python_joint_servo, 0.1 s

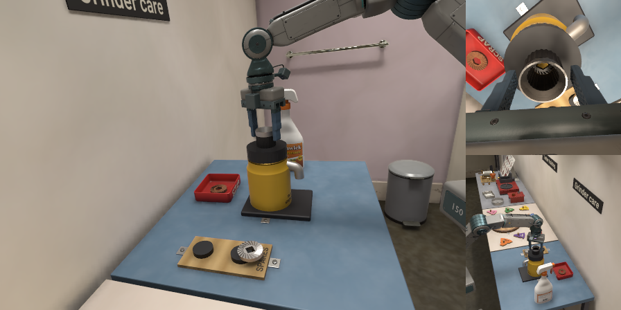R joints 47 39 44 79 -27 74 -47, 597 -201 1104, -1 1 -100, -70 71 1, 67. Torso joints 568. Base. Camera 633 489 1320, 8 -93 -36, -99 -4 -12
arm.servo_j([0.826, 0.680, 0.767, 1.371, -0.467, 1.289, -0.816])
arm.gripper.move(0.067)
torso.move(0.568)
base.move(0.000, 0.000, 0.000)

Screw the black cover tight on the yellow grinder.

arm.servo_j([0.882, 0.723, 0.885, 1.367, -0.553, 1.322, -1.285])
